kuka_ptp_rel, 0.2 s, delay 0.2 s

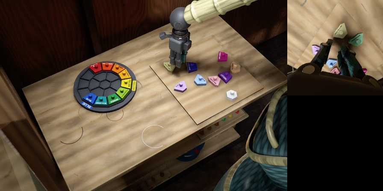R joints 140 33 20 106 -51 -52 17, 725 -303 100, 0 1 -100, 28 -96 -1, 28. Torso joints 447. Base. Camera 37 391 1188, 47 -34 -81, -63 -78 -4

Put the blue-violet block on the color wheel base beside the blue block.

PTP_REL {A1 0.83, A2 1.23, A3 -2.02, A4 0.27, A5 0.01, A6 0.38, A7 1.12}
